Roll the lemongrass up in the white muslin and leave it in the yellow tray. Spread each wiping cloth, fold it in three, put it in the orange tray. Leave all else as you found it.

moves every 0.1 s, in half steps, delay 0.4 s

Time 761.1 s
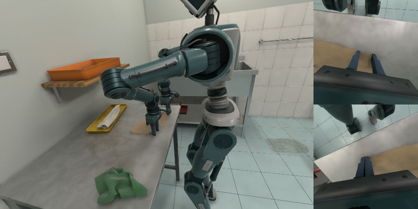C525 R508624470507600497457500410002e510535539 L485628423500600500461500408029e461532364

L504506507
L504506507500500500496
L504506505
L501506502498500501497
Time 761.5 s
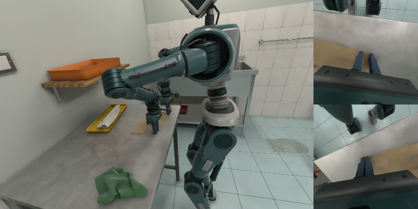C525 R508624470507600497457500410002e510535539 L485628425500600500461500408014e461533365

hold
hold
L502504499
L502504499499500498497
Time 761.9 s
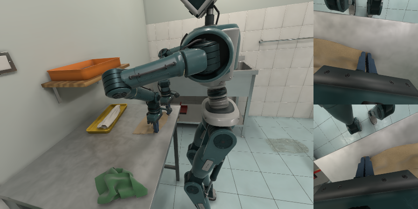C525 R508624470507600497457500410002e510535539 L486627426500600501461500408002e461533367

hold
L499506498
hold
hold
R498494501499500496500 L500498500499500496500
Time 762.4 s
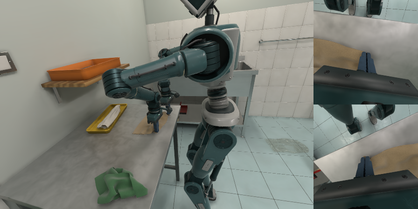C525 R508624470507600497457500410002e510535539 L486627426500600500461500408002e461533367

R496490501498500494500 L498492501498500494500
R494486502496500493500 L496486501497500492500
R496482501495500491500 L496480501495500491500
R492480503494500489500 L492476503494500489500
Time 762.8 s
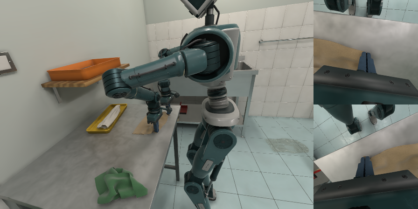C525 R508623470508600496457500410002e510535539 L486627426501600500461500408002e461533367

R487478506494500489500 L487474506495500487500
R480476509494500487500 L482472508495500485500
R477478512493500486500 L478472510493500486500
R473480513493500486500 L474472511492502484500
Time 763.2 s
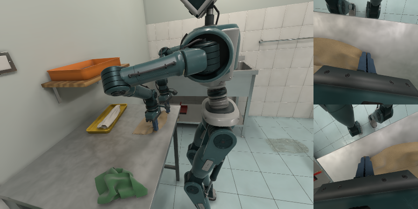C525 R507620470514599493457500410002e511532541 L485623427507600497461500408002e461530367

R469484515494500487500 L473476513492502484500
R467486515494500487500 L469480515493500486500
R468490517494500487500 L467484515493500486500
R466494518494500487500 L465488516493500486500
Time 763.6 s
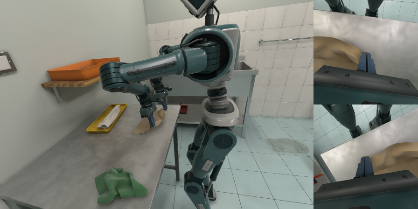C525 R502615472524596488456500410002e513530543 L480617428519598492461500408002e460527367

R466496518494500487500 L464492519493502486500
R465500516494498489500e490502491 L463496517493502486500
R465504516496498489500 L463500517495500487500
R465506516496500489500 L465504516494500487500e503516539
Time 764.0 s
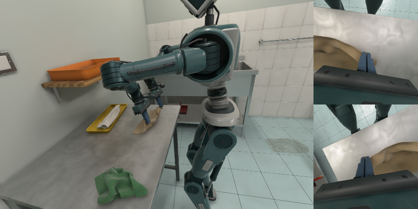C525 R494613476533593484456500410002e513530543 L473613432530595487460500408002e460528371

R468508517494500489500 L465506516493500486500e504516547
R468512517494500489500 L466510518493500486500
R469514515494500487500 L467516515493502486500
R471518514494500487500 L468518513493502486500
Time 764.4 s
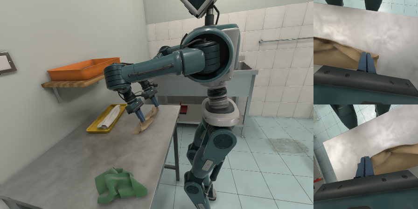C525 R487613479541589480457500410002e510532540 L466613435539590483460500408002e460531379

R473522513494500489500 L472522512494500487500
R477526512 L476526510
R482526508 L482526508499502498500
R487524506502500499500 L487526505
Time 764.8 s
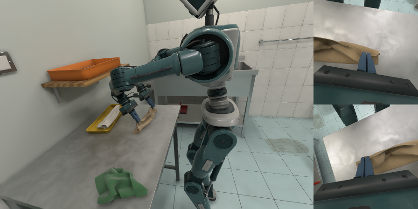C525 R480616482549584476457500410002e508537536 L459616439550584478459500409002e462537390

R491522505 L492524503
R495520504 L494520502
R496516501 L496516501
R498508501 L499510503
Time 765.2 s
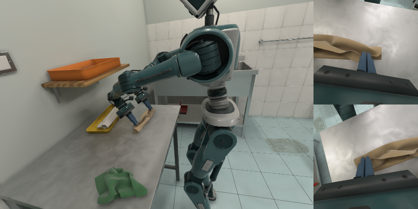C525 R476621484552582475457500410002e506541532 L455621440553582476458500409002e466544399

hold
hold
hold
hold
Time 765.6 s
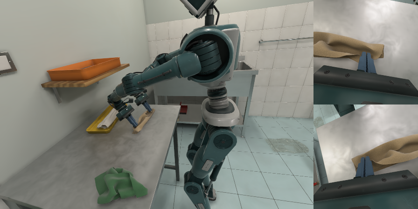C525 R476625485552582475457500410002e505543530 L454624441552582476458500409002e468546402

R499500504500500500538 L497502497500500500538
R500500506e498492501 L494502494
R501500508 L493498492
R501498508 L495496491
R501498510 L493496492
R501498510 L493496492
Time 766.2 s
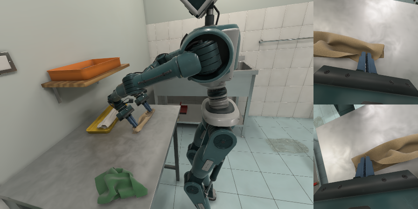C525 R476625485552582475457500410012e505542530 L453625441552582476458500409013e468546402

R501498508 L493496492
R500496506501500502500 L496496493501500502500
R500484506503500508500 L494484496503500508500
R500470506506502513500 L494470494505500513500e474458454
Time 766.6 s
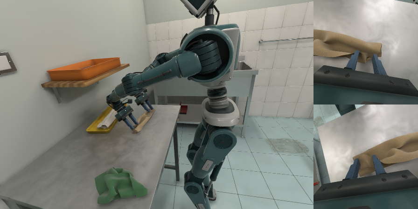C525 R476624487552582475457500410040e506542531 L452624439552582476458500409040e467546401

R504460505508502518500 L496460489508500518500e469442434
R509458501512500521500 L504458486512500523500
R519464494513500525500 L515464482513500525500
R527472487513500525500 L525472479513500525500
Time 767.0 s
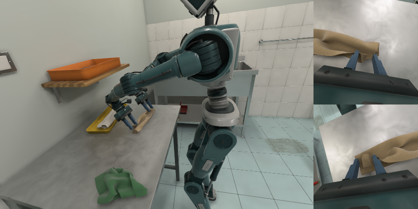C525 R476622489549584476457500410040e507538535 L451622437549584477458500409040e464541395

R533476485513500525500 L530476477512500523500
R530476483513500525500e514462516 L530476477512500523500
R532478483513500525500 L532476476513500525500
R530478483512500523500 L531476479513500525500
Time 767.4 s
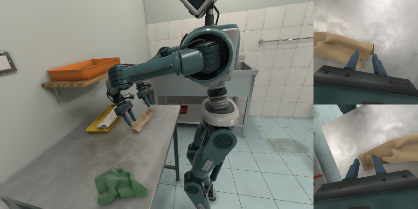C525 R479614488533593484456500410040e512530543 L452614434533593484458500409040e460529378

R525480487510500518500 L526480483509500520500e506468462
R518486490506500513500 L517486488506500513500e505474477
R509494495504500507500 L508494493e502488489
L503498497501500502500
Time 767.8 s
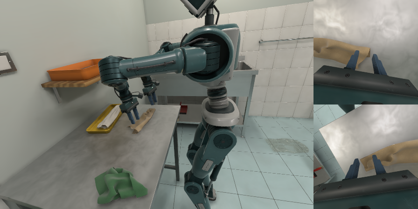C525 R485609485515599493457500410040e516522546 L459609429515599493459500409040e461521364

R500500500500500500500
R500500500
hold
R496500499500506500500 L497500503500494500500
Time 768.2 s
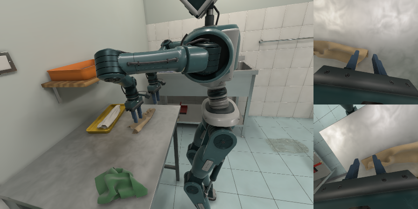C525 R488606483506600497456500410040e516521547 L462606427507600497459500409040e461517361

R494502500500512500500 L495500504500488500500
R495502498501516502500 L494500502501484502500
R495502498501520502500 L494500502501482502500
R493502498503522501500 L492500503501480502500
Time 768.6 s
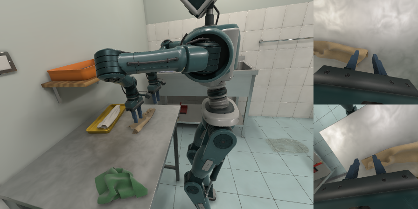C525 R488606483506600497456500410040e516521547 L462606427506600497459500409040e461517361

R491504499503524501500 L491500505501476502500
R489504499503528501500 L489502506499474503500
R489502498501530502500 L489502506499472503500
R487502498501532502500e494500494 L489500506501470502500
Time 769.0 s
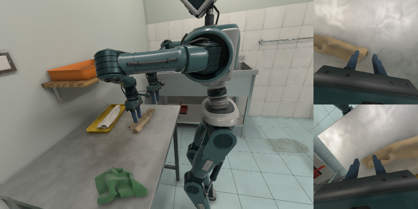C525 R487607483505600497445500417040e516521546 L461606427506600498470500404040e461518361

R487504498503532501500e491496492 L489500506501468502500
R489504498503532501500 L487502505501468502500
R489504498503534501500 L487502505499468504500
R489502498503534501500 L487502505499468504500
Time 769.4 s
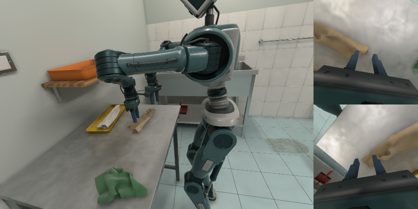C525 R485607482503600497429500430040e515522546 L458606429504600499490499400040e461518362

R489502498501532502500 L489500506501468502500e499498509
R487504498501532502500 L489500506501468502500e499494509
R487506498501534502500 L487500506501468502500
R486506496500534500500 L487502506501468502500
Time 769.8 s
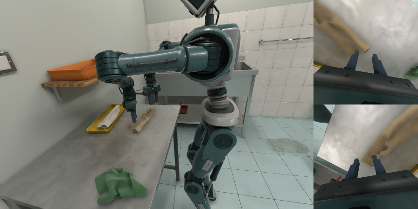C525 R482608482501600499413500450040e513523544 L456607430502600499514499401040e461519362

R485506494500534500500 L490504508501468502500
R487504494500532500500 L491504511500470500500
R488506496500534500500 L489506512500468500500
R486506496500534500500 L489506512500468500500
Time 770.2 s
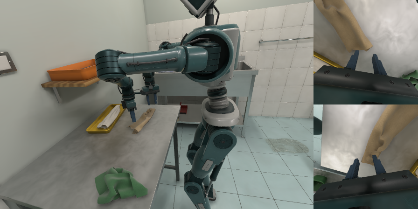C525 R479609481500600499404500473040e512524543 L453607431501600500538500407040e461518364

R486506496500534500500 L489506512500468500500
R486506496500532500500e490502489 L490506514500468500500
R488506496500532500500 L490506514500468500500
R488504496500532500500 L491504511500470500500
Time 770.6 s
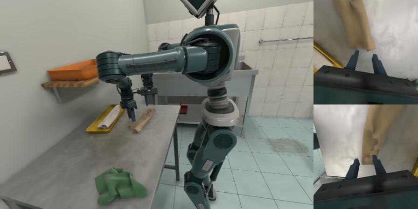C525 R477610480500600500400500498040e510526541 L451608433500600500558500419040e460520366

R488506496500530500500 L489504512500472500500e498498518
R488506496500528500500 L491504511500474500500
R489504498500526500500 L492504509500476500500
R490502497500520500500 L494504506500480500500
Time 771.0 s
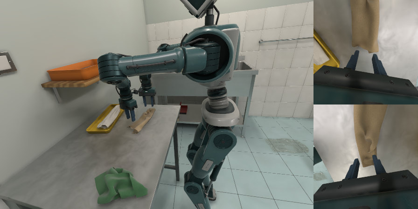C525 R474612479500600500403500522040e509527539 L449609436500600500576500435040e460522369

R492502496500518500500 L494504506501482502500
R495504498500516500500 L496502508500484500500
R496504499500512500500 L498502505500488500500
hold
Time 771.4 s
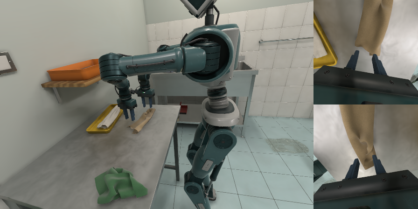C525 R471613479500600500409500542040e508529538 L447610438501600500587500451040e460522372

L498502501
hold
hold
R501502502500504500496
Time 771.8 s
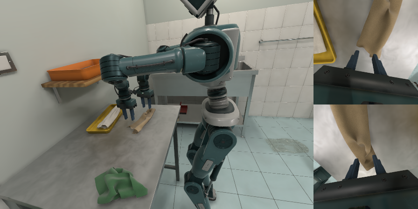C525 R470613478500600500414499551040e507530537 L446610439500600500592500460040e460522372

R501504502500508500500
R501506504498510501500
R502506506498512501500
R504508505500514500500
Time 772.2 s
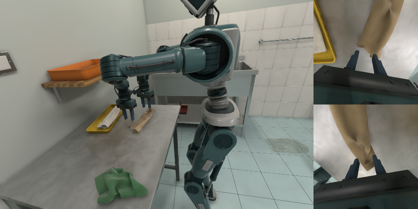C525 R470613478500600500414499551036e507530537 L446611439500600500591500460040e460523373

R504508505500516500500
R504508507499516498500
R504508507499514498500
R504510507500514500500
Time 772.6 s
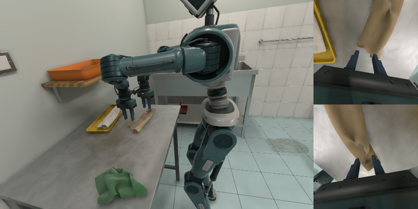C525 R470615479499600500419500559036e508531538 L446611439500600500591500460040e460523373

R502510506500516500500
R502510506500516500500e500500500
R502508506500516500500
R503512503500512500500
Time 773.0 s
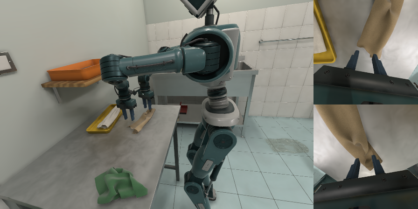C525 R471617480500600500426500567036e509532539 L446611439500600500591500460040e460523373

R503516503500508500500
R501518502
R500514500
R500510500
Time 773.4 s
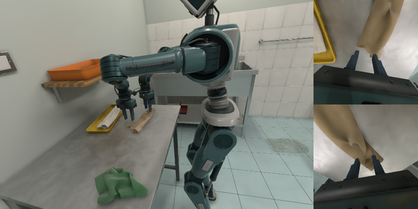C525 R472619482500600500434500575036e510533540 L446611439500600500591500460040e460523373

hold
R500500500
hold
R500498500500500500494
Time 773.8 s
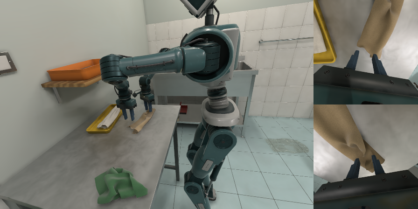C525 R472622482500600500435500576036e510534539 L446611439500600500591500460040e460523373

R503496501503500503500
R506492500507498508500
R511490501512496511500
R513486502515496512500
R515484501517496513500
R517482501518496515500
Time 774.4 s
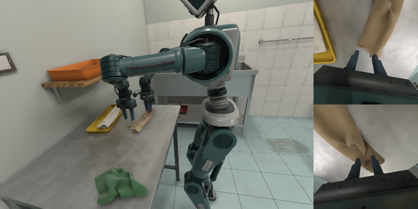C525 R472621482498600501435498576030e510534539 L446611439500600500591500460040e460523373

R517480501520494516500
R517482501520494516500
R515492499520496516500
R510502499518498517500
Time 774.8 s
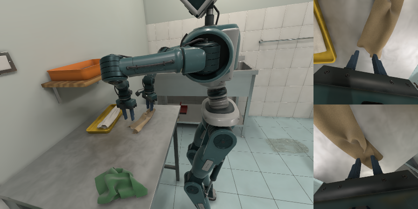C525 R475618482488599512434483573030e509531538 L446611439500600500591500460040e460523373

R508508499518498517500
R508508497518498517500e478512465
R509508497519498519500e476514462
R509508497521498518500 L500500500
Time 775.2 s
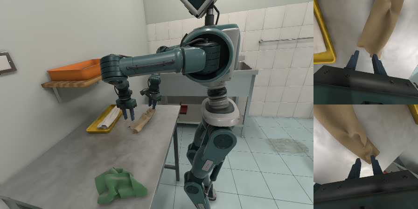C525 R478615482475594525435465567030e505531535 L446611439500600500591500460040e460523373

R508508497520498516500
R506508498518498517500
R499510504516498516500
R492514509513500513500
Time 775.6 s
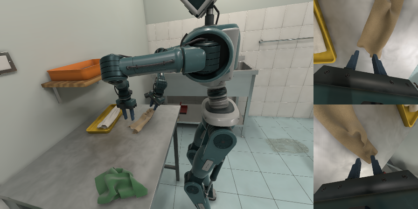C525 R480617482462585537440447560030e501535527 L446611439500600500591500460040e460523373

R487516513509500508500
R486514515506500506500
R491510510
hold
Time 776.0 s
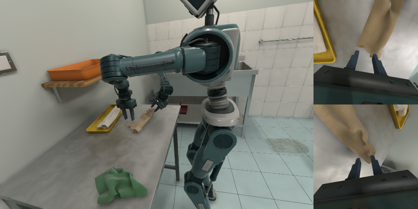C525 R481619482452574546446433552030e499540521 L446611439500600500591500460040e460523373

hold
hold
hold
R497498503
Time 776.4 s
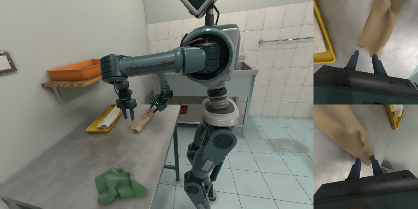C525 R478621484449571549449429549030e499541520 L446611439500600500591500460040e460523373

R494496506
R493496511
R491498511
R489500512
R487502511
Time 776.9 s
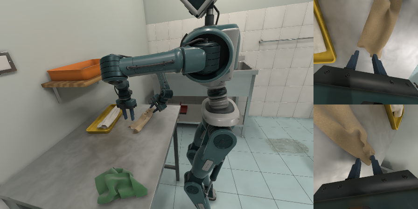C525 R478621485449571549449429549030e499540521 L446611439500600500591500460040e460523373

R489502510
R492502509
hold
hold
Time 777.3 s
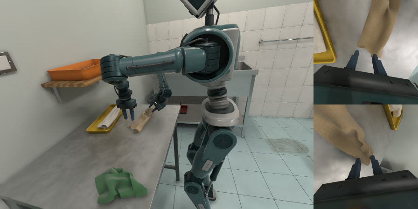C525 R475621487449571549449429549030e499539522 L446611439500600500591500460040e460523373

hold
hold
hold
R500500500500500500492
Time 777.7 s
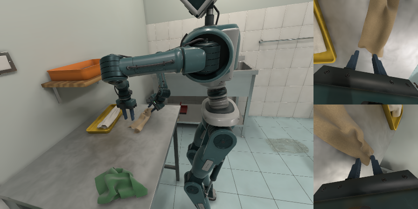C525 R475621488449571549449429549030e500539523 L446611439500600500591500460040e460523373

hold
R500500500500500500492
R500500500500500500492
R500500500500500500492
R500500500500500500494
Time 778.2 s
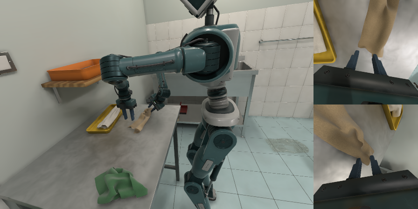C525 R475621488449571549449429549022e500539523 L446611439500600500591500460040e460523373

R500500500500500500496
R500500500500500500497
hold
hold
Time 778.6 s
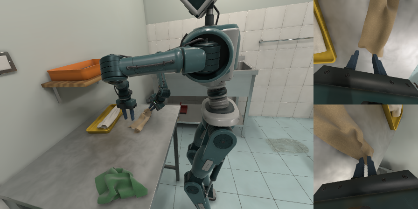C525 R475621488449571549449429549005e500539523 L446611439500600500591500460040e460523373

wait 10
R500496500496500495536
R499492498491500492500e503480514
R501486497488500489500e505472521
R501482496485498486500
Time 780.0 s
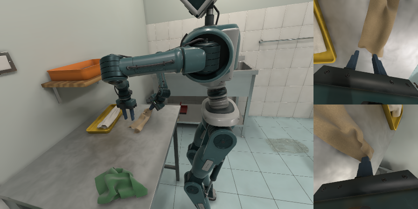C525 R475621488449571549449429549000e500539523 L446611439500600500591500460040e460523373

R499484498483498482500
R500488500483500481500
R498494501481500481500
R496496501482500483500
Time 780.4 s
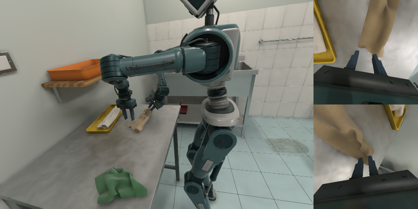C525 R475619488454577544444436553025e501534527 L446611439500600500591500460040e460523373

R497498503481500481500
R495496504481500481500
R497496503481500481500
R497496503482500483500
